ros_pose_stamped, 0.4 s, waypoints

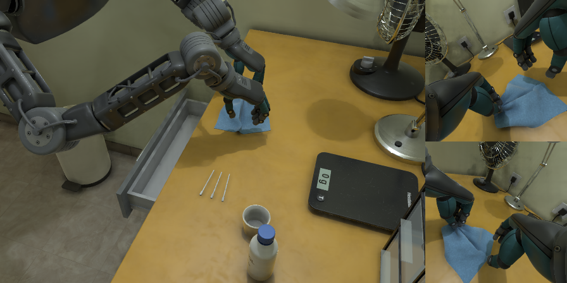R 602 -38 964, -9 11 -99, 85 52 -1, 37, tips 15 21 124, 21 73 125, 4 73 125, -13 73 122. L 560 76 937, 3 -9 -100, -97 -24 0, 0, tips 16 -40 125, 22 -52 126, 4 -49 125, -12 -47 122. Base. Camera 865 -679 1561, -34 62 -71, 88 48 0
right_pose: {position: {x: 0.6019, y: -0.0383, z: 0.9637}, orientation: {x: -0.488, y: -0.870, z: -0.029, w: 0.065}}
right_gripper: {position: 0.0375}
right_thumb: {thumb_x: 0.0151, thumb_y: 0.0208, thumb_z: 0.1243}
right_index: {index_x: 0.0212, index_y: 0.0732, index_z: 0.1253}
right_middle: {middle_x: 0.0040, middle_y: 0.0734, middle_z: 0.1250}
right_ring: {ring_x: -0.0126, ring_y: 0.0731, ring_z: 0.1218}
left_pose: {position: {x: 0.5596, y: 0.0761, z: 0.9375}, orientation: {x: 0.787, y: -0.616, z: 0.039, w: 0.028}}
left_gripper: {position: 0.0000}
left_thumb: {thumb_x: 0.0159, thumb_y: -0.0400, thumb_z: 0.1252}
left_index: {index_x: 0.0222, index_y: -0.0524, index_z: 0.1262}
left_middle: {middle_x: 0.0035, middle_y: -0.0490, middle_z: 0.1254}
left_ring: {ring_x: -0.0125, ring_y: -0.0473, ring_z: 0.1219}
base: {forward: 0.0000, left: 0.0000, turn_left: 0.000}

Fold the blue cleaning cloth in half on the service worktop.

right_pose: {position: {x: 0.5935, y: -0.0260, z: 0.9323}, orientation: {x: -0.484, y: -0.873, z: -0.023, w: 0.051}}
right_gripper: {position: 0.0325}
right_thumb: {thumb_x: 0.0152, thumb_y: 0.0227, thumb_z: 0.1238}
right_index: {index_x: 0.0212, index_y: 0.0703, index_z: 0.1253}
right_middle: {middle_x: 0.0040, middle_y: 0.0723, middle_z: 0.1250}
right_ring: {ring_x: -0.0126, ring_y: 0.0715, ring_z: 0.1218}
left_pose: {position: {x: 0.5594, y: 0.0761, z: 0.9375}, orientation: {x: 0.786, y: -0.616, z: 0.039, w: 0.028}}
left_thumb: {thumb_x: 0.0165, thumb_y: -0.0551, thumb_z: 0.1199}
left_index: {index_x: 0.0206, index_y: -0.0432, index_z: 0.1227}
left_middle: {middle_x: 0.0039, middle_y: -0.0461, middle_z: 0.1240}
left_ring: {ring_x: -0.0125, ring_y: -0.0480, ring_z: 0.1219}
base: {forward: 0.0001, left: 0.0000, turn_left: 0.000}
